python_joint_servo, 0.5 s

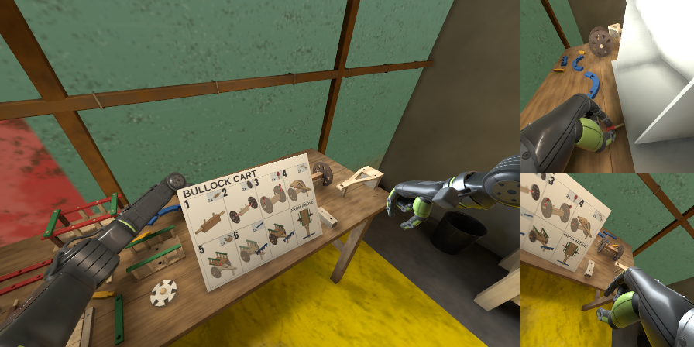R joints 57 74 -40 117 78 -75 19, 453 -312 216, 0 -1 -100, 94 34 0, 13, tips 15 27 125, 16 66 125, 7 44 74, -10 40 66, -22 39 60. L joints 55 32 -48 54 94 -69 -33, 578 198 16, -27 -29 -92, -72 70 0, 0, tips 16 -36 124, 16 -57 125, 6 -44 71, -10 -41 62, -21 -40 57. Torso joints 395. Base. Camera 109 7 581, 81 7 -58, 8 -100 0
right.servo_j([0.991, 1.288, -0.696, 2.045, 1.360, -1.309, 0.329])
right.gripper.move(0.013)
right.move_thumb(0.015, 0.027, 0.125)
right.move_index(0.016, 0.066, 0.125)
right.move_middle(0.007, 0.044, 0.074)
right.move_ring(-0.010, 0.040, 0.066)
right.move_little(-0.022, 0.039, 0.060)
left.servo_j([0.965, 0.564, -0.837, 0.942, 1.637, -1.212, -0.574])
left.gripper.move(0.000)
left.move_thumb(0.016, -0.036, 0.124)
left.move_index(0.016, -0.057, 0.125)
left.move_middle(0.006, -0.044, 0.071)
left.move_ring(-0.010, -0.041, 0.062)
left.move_little(-0.021, -0.040, 0.057)
torso.move(0.395)
base.move(0.000, 0.000, 0.000)

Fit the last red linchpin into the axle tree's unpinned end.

right.move_thumb(0.015, 0.026, 0.125)
right.move_index(0.015, 0.066, 0.125)
right.move_middle(0.007, 0.044, 0.073)
right.move_little(-0.021, 0.039, 0.060)
left.servo_j([1.044, 0.474, -0.851, 0.756, 1.652, -1.340, -0.821])
left.move_thumb(0.015, -0.038, 0.123)
left.move_index(0.016, -0.056, 0.124)
left.move_middle(0.006, -0.044, 0.070)
left.move_ring(-0.010, -0.041, 0.063)
